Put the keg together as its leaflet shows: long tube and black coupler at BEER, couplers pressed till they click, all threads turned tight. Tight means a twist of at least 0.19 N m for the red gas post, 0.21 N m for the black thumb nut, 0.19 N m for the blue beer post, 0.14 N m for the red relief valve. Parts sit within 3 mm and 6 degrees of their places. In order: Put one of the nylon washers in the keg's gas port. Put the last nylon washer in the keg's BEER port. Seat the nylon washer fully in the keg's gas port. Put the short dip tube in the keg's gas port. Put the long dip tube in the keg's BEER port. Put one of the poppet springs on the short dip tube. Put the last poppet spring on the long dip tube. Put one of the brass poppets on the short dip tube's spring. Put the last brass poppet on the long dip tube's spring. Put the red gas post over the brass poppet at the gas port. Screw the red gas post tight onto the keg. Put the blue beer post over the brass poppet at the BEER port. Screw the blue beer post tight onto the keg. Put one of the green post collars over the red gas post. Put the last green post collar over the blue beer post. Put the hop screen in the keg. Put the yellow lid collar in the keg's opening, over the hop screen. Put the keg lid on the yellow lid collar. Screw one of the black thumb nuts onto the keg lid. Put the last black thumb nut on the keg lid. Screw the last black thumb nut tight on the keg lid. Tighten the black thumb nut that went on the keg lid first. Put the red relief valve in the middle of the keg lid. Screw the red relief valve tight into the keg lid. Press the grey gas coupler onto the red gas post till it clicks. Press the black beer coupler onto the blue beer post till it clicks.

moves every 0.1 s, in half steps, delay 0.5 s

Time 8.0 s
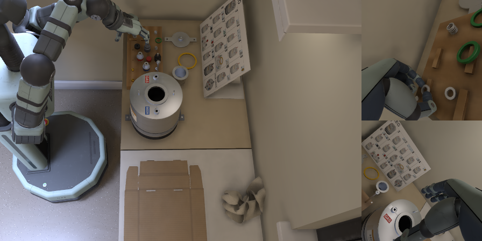C566 R479762440500600500599500514081t513490603i518589604m503590605r489590602e417726383 L473865529500600501451500413006t515475590i515450591m505464562r492466555e444758473

L498484498m500500497r500500498
L498486498
Li500504498r500499498
Lm500499498
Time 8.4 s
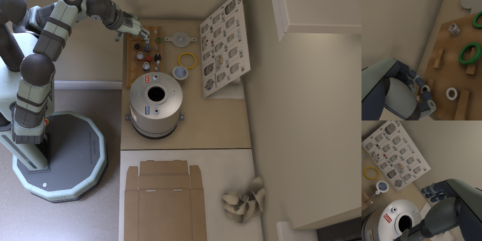C566 R479762440500600500599500514081t513490603i518589604m503590605r489590602e417726383 L473864529500600500453500412005t514474590i515451591m505464559r492466552e443757472

hold
hold
L502490489500506500500
L504484479500514500500
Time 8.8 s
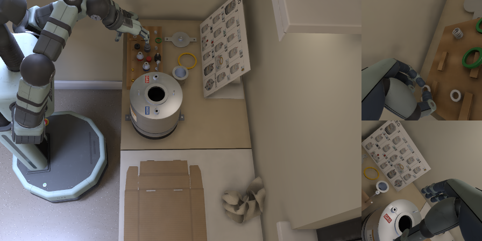C566 R479762440500600500599500514081t513490603i518589604m503590605r489590602e417726383 L473861529500600500454500411005t515474591i516451591m505464555r492466550e442755472

L506476468500522498500
L508470460500530500500e480470494
L514462450500540500500e470458504
L515458444500548500500e464456503
